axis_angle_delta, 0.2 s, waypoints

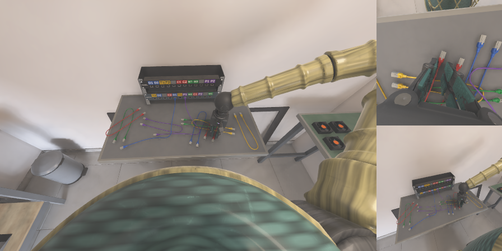R 528 -176 42, -2 2 -100, 38 92 1, 20. Base. Head -3 54. Camera 123 -4 674, 59 -3 -81, -5 -100 0

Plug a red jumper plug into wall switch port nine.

position: 0.0 -0.1 -1.8; rotation: 0.12 0.35 -0.93 0.6; gripper: 2.0
base: 0.0 0.0 0.0
